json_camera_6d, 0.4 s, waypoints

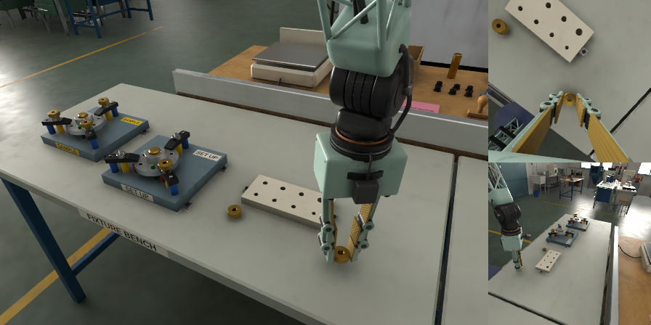R 188 165 655, 5 81 58, 100 -6 -1, 32. Base. Camera 579, -5 -81 -58
{"arm": {"position": [0.188, 0.165, 0.655], "rotation": [-0.029, -0.580, 0.814, 0.998, -0.058, -0.006], "gripper": 0.032}, "base": [0.000, 0.000, 0.000]}

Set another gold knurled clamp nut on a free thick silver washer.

{"arm": {"position": [0.121, 0.102, 0.693], "rotation": [-0.477, -0.491, 0.729, 0.878, -0.311, 0.365], "gripper": 0.022}, "base": [0.000, 0.000, 0.000]}
